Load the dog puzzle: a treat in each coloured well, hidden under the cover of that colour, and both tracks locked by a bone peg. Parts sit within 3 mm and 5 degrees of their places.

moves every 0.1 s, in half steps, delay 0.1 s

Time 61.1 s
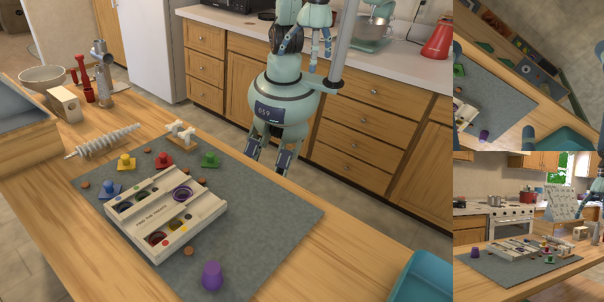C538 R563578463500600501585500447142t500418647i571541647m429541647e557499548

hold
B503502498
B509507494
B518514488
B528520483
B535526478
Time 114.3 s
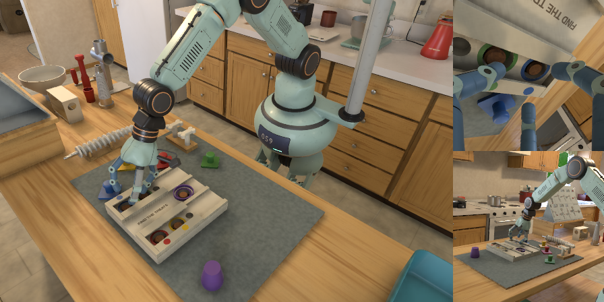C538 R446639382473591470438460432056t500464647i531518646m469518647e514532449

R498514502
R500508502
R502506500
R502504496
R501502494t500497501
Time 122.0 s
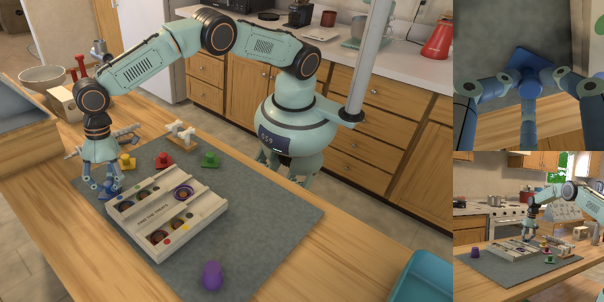C538 R425646395500599486504486401023t500483648i519511647m483510648e494558449

Rt500503498
hold
R500496500i497498499
R504476502500506500500m503499499
R512454503500512498500
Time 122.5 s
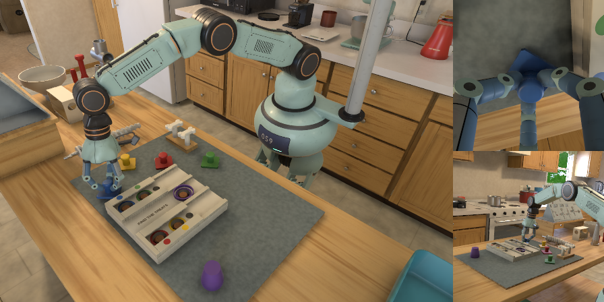C538 R425645395500599486504486401019t500484646i517510646m485509646e494558449

R531438507498522498500
R554434512498536496500
R583440519497544494500
R605456524497550492500
R618478527497552492500
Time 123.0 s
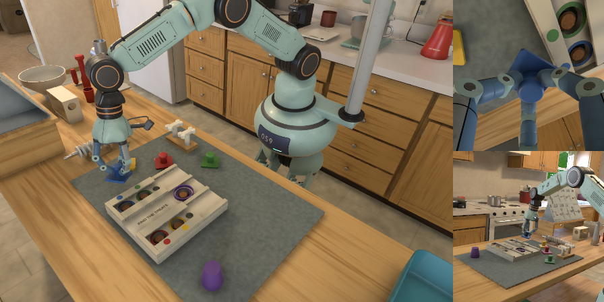C538 R440629398498599484473484405019t500484646i517509646m485509646e509532455

R616496525497552492500
R599510521499546492500
R576520517499538492500
R545528509499526494500
R523530503500514496500
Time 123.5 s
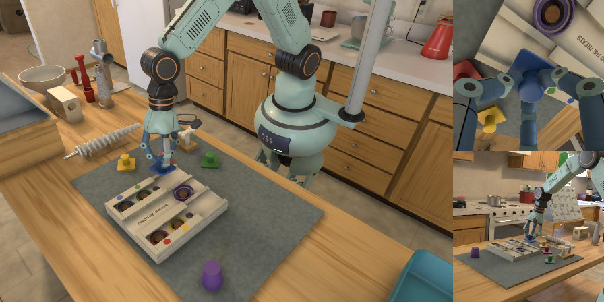C538 R465630403497598483437484424019t500484646i517509646m485509646e522519460

R508520501
hold
hold
hold
R500500500508498501500
R500502498516496500500
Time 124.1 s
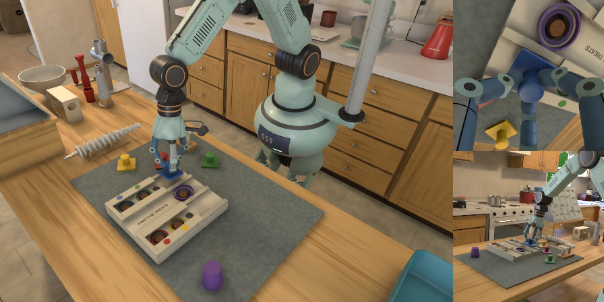C538 R468634404497598483432485428019t500484646i517509646m485509646e522519460

R502504496518496498500
R502506498516498498500
R502512500510498499500
R500520502
R494518505
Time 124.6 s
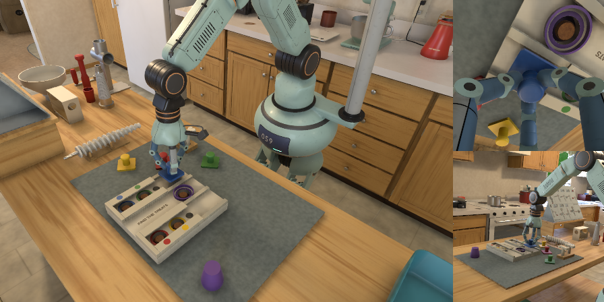C538 R468636404498600496434496425019t500484646i517509646m485509646e520523455

R491510507
R496506502502500504500
R502506498507500507500i497499499m502499499
R506510495510500513500
R505510493512500515500
